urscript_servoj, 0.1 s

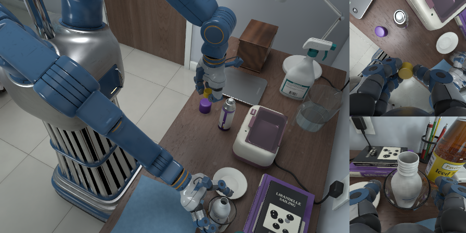R joints 12 77 1 78 -1 -43 67, 709 -201 884, 90 -4 -43, -4 -100 0, 95, tips 0 -60 116, 15 58 117, -16 58 118. L joints -42 64 -49 79 28 56 136, 555 48 1046, 1 0 -100, 77 -64 0, 16, tips 0 20 115, 16 -18 118, -16 -19 117. Torso joints 292. Camera 721 -500 1631, -28 56 -78, 88 47 1
servoj([0.2180, 1.3486, 0.0141, 1.3667, -0.0158, -0.7456, 1.1767]) # right
rq_move(43) # right
set_thumb([0.000, -0.060, 0.116]) # right
set_index([0.015, 0.058, 0.117]) # right
set_middle([-0.016, 0.058, 0.118]) # right
servoj([-0.7278, 1.1138, -0.8500, 1.3797, 0.4815, 0.9770, 2.3772]) # left
rq_move(219) # left
set_thumb([0.000, 0.020, 0.115]) # left
set_index([0.016, -0.018, 0.118]) # left
set_middle([-0.016, -0.019, 0.117]) # left
set_torso([0.292])

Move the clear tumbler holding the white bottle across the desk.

servoj([0.2217, 1.3742, 0.0091, 1.3421, -0.0262, -0.7469, 1.1861]) # right
rq_move(42) # right
servoj([-0.7286, 1.1129, -0.8507, 1.3799, 0.4812, 0.9783, 2.3777]) # left
rq_move(253) # left
set_thumb([0.000, 0.016, 0.114]) # left
set_index([0.014, -0.015, 0.115]) # left
set_middle([-0.014, -0.016, 0.116]) # left
set_torso([0.291])
